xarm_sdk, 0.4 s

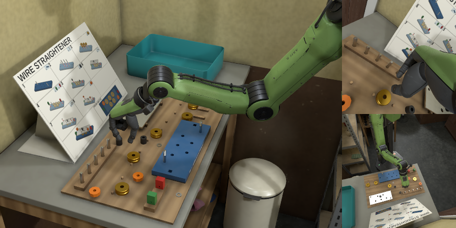R 591 -313 85, -1 0 -100, 88 -47 -1, 10, tips 15 29 124, 15 64 125, 6 44 75, -10 40 67. Base. Camera 621 657 808, -14 -82 -55, -99 15 2
arm.set_servo_cartesian([590.7, -313.1, 84.7, -179.6, 0.1, 62.0])
arm.set_gripper_position(85)
arm.move_thumb(15.2, 29.3, 124.3)
arm.move_index(15.1, 64.1, 125.3)
arm.move_middle(6.2, 43.8, 74.7)
arm.move_ring(-10.1, 40.4, 66.5)
base.move(0.0, 0.0, 0.0)

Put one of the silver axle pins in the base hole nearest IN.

arm.set_servo_cartesian([636.2, -352.7, 66.1, -179.9, 0.4, 59.2])
arm.set_gripper_position(87)
arm.move_thumb(15.3, 29.1, 124.3)
arm.move_index(15.1, 65.0, 125.3)
arm.move_middle(6.1, 43.7, 74.7)
arm.move_ring(-10.1, 40.5, 66.5)
